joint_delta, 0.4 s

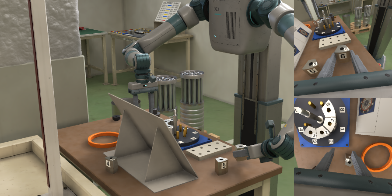R joints 56 23 -73 100 -120 96 -11, 557 -72 103, -1 0 -100, 99 -15 -1, 60. L joints 43 65 -88 65 -26 79 -134, 419 422 56, -15 -89 -44, -99 17 0, 49. Torso joints 885. Base. Camera 1532 1497 725, -51 -81 -28, -84 54 -3

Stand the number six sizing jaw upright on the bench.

R477505535496480517680500 L500500500499502502500490 B500500500
